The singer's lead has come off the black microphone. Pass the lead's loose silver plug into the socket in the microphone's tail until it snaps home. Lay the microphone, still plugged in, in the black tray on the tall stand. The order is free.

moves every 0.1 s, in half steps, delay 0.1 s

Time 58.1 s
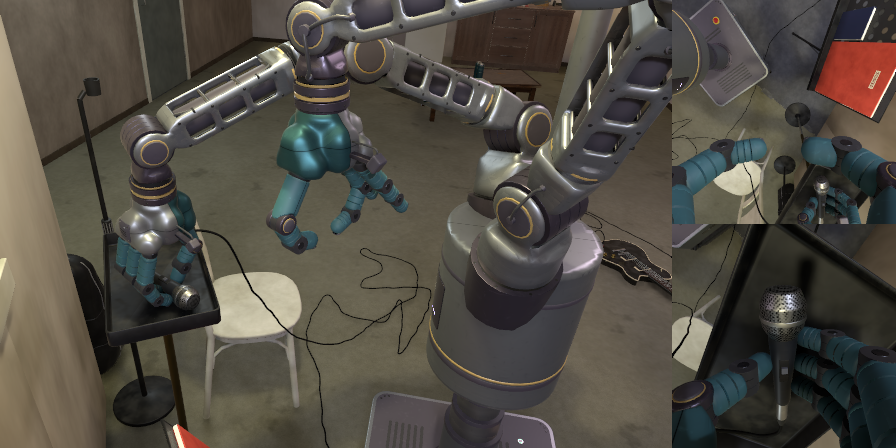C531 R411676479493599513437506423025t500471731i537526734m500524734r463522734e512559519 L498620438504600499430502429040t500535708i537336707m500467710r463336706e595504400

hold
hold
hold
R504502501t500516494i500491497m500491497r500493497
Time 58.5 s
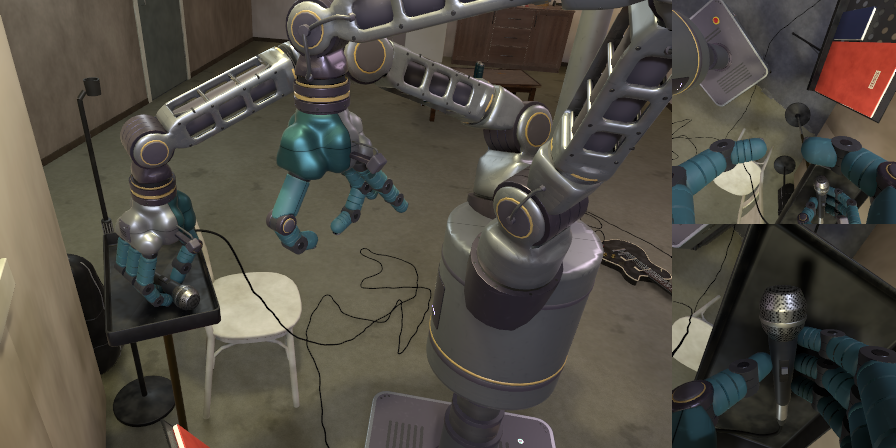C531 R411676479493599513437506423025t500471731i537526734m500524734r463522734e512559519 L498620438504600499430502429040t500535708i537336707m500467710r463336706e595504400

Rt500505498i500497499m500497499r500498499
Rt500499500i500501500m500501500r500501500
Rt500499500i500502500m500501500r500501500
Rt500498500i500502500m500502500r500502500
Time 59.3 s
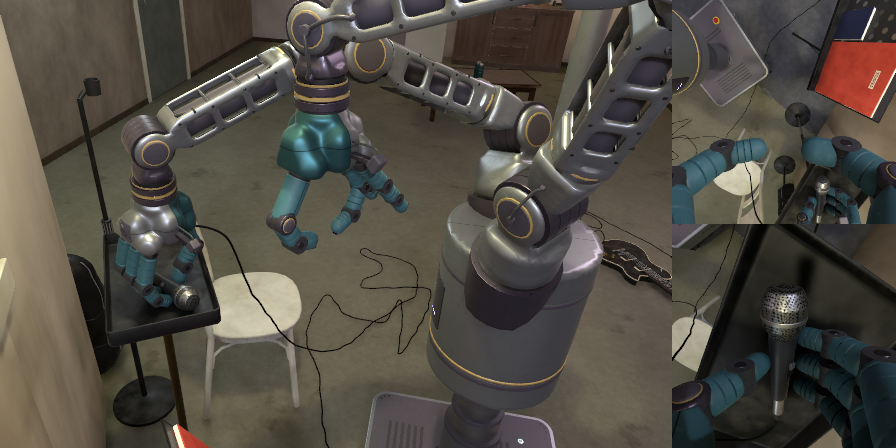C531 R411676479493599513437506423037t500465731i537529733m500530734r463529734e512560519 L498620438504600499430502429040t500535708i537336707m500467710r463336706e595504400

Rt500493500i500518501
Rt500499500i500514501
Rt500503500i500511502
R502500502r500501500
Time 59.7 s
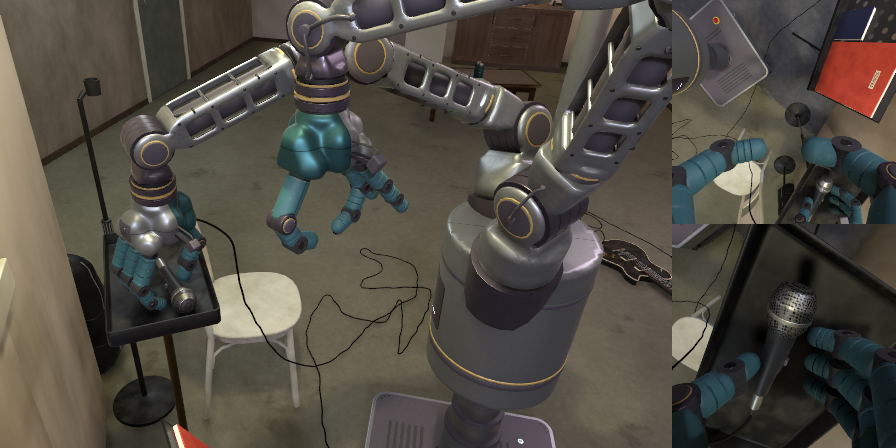C531 R411676479493599513437506423058t500454732i537544733m500540735r463540735e512559519 L498620438504600499430502429040t500535708i537336707m500467710r463336706e595504400

R502494502t500503500i500506502
R502482502i500504502
R502462502i500501502
R504442501i500495500
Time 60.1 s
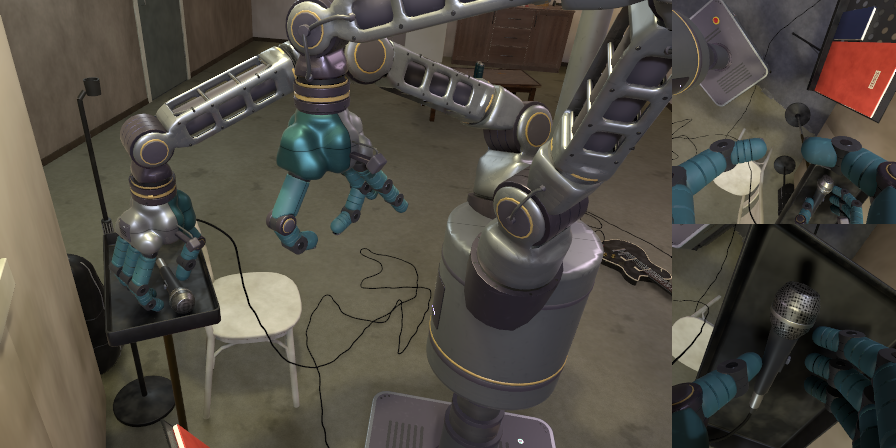C531 R411674479493599513437506423055t500457732i537549735m500540735r463541735e513558519 L497620438504600499430502429040t500535708i537336707m500467710r463336706e595504400

R510432502i500493499
R519430503t500499500i500493499
R527426506
R537424507
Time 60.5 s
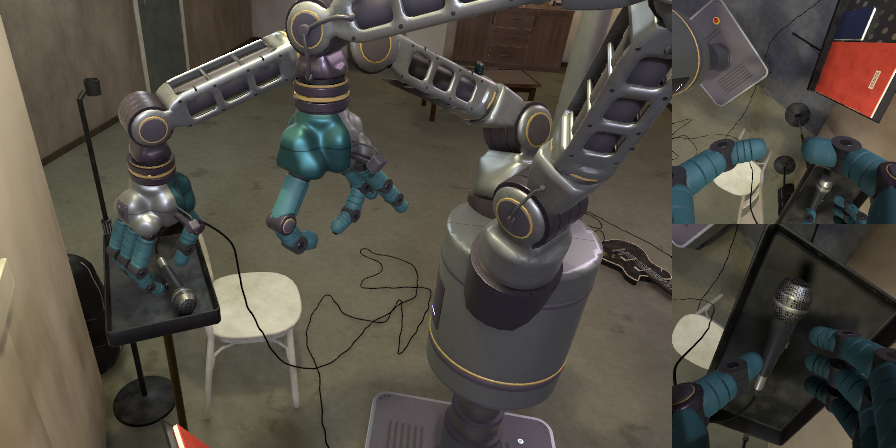C531 R413662479493599513437506423055t500457732i537542735m500540735r463541735e517550521 L498620438504600499430502429040t500535708i537336707m500467710r463336706e595504400

R548422509
R556422510
R558428509
R552438508
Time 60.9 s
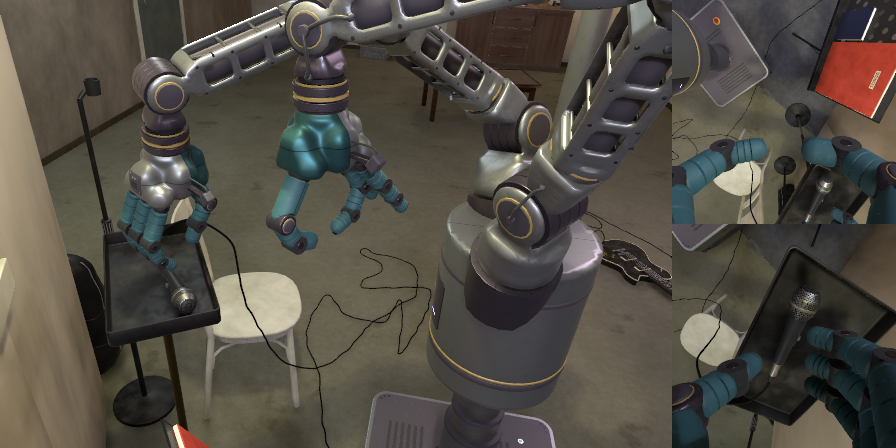C531 R422647480492599513437505423056t500456732i537541735m500540735r463541735e525535525 L498620438505600499430502429040t500535708i537336707m500467710r463336706e595504400

R537456507
R523472505
R511488504
hold
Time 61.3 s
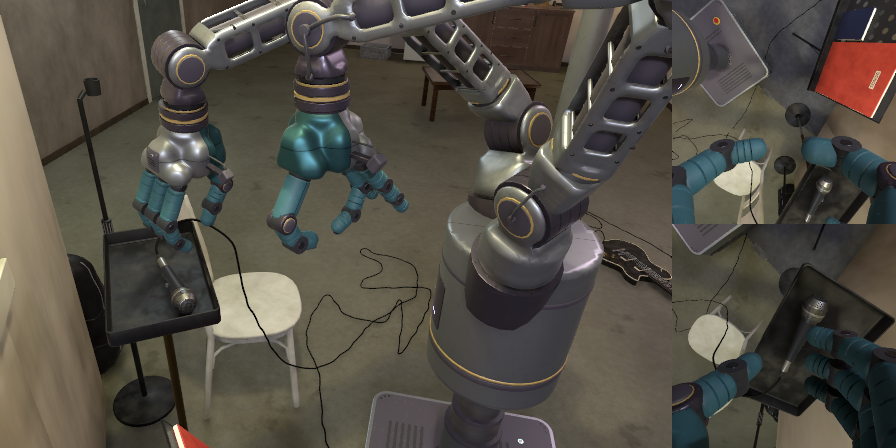C531 R428640481492599513437505423056t500456732i537541735m500540735r463541735e529530527 L498620438504600499430502429040t500535708i537336707m500467710r463336706e595504400

hold
hold
hold
hold
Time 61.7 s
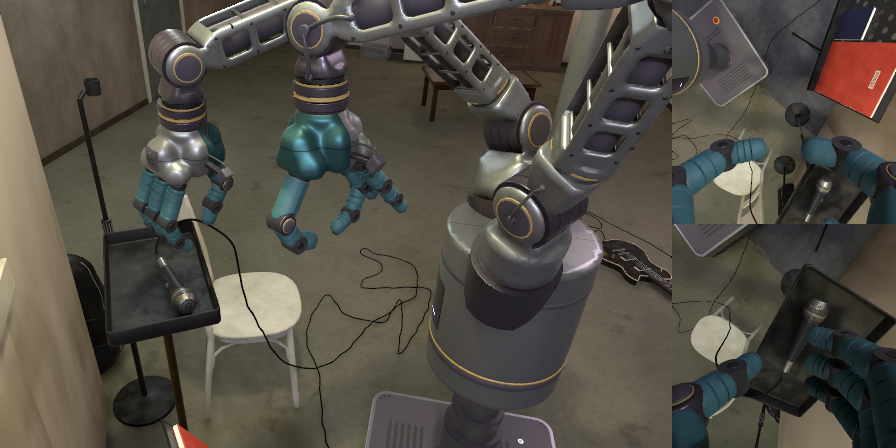C531 R428639481493599514437506423056t500456732i537541735m500540735r463541735e529531527 L497620438504600499430502429040t500535708i537336707m500467710r463336706e595504400

hold
hold
hold
R504496501
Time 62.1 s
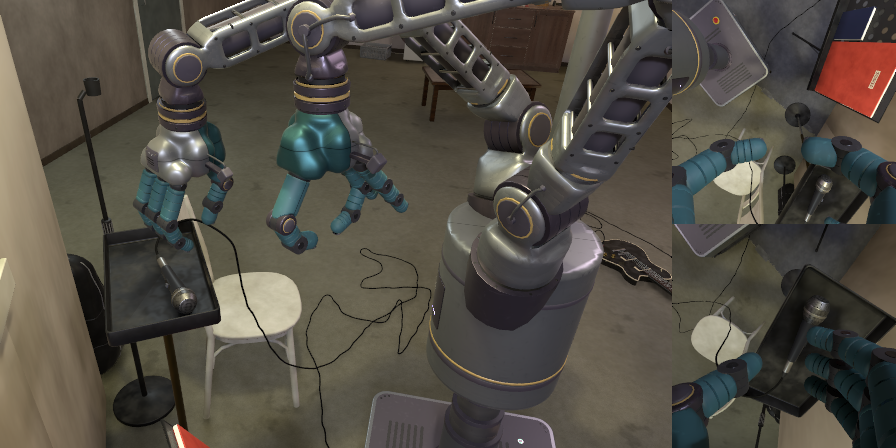C531 R429639481493599514437506423056t500456732i537541735m500540735r463541735e529531527 L498620438504600499430502429040t500535708i537336707m500467710r463336706e595504400

hold
hold
hold
hold
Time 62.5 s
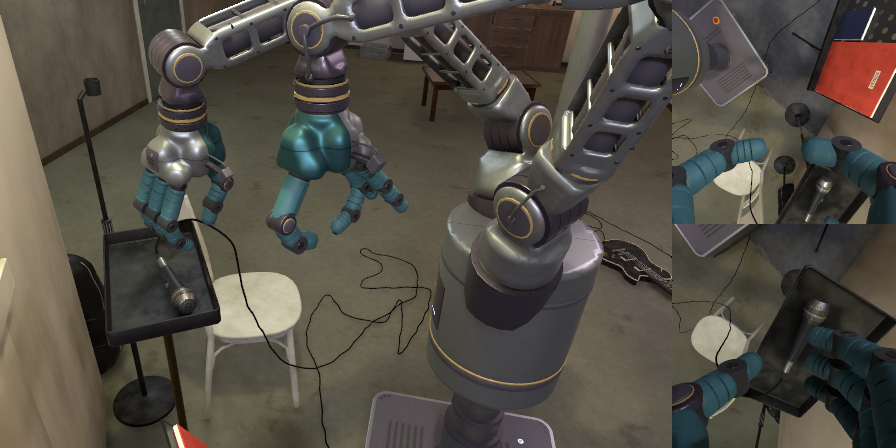C531 R429639481493599514437506423056t500456732i537541735m500540735r463541735e529531527 L498620438504600499430502429040t500535708i537336707m500467710r463336706e595504400

hold
hold
hold
hold
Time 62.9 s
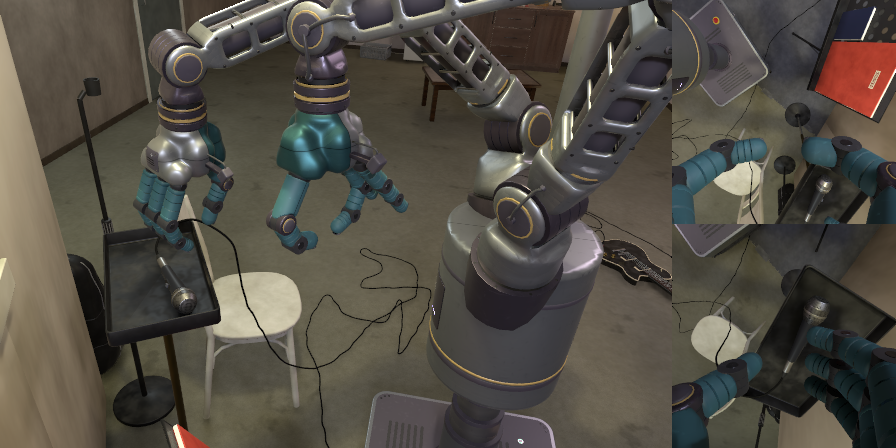C531 R429639481493599514437506423056t500456732i537541735m500540735r463541735e529531527 L498620438504600499430502429040t500535708i537336707m500467710r463336706e595504400

done
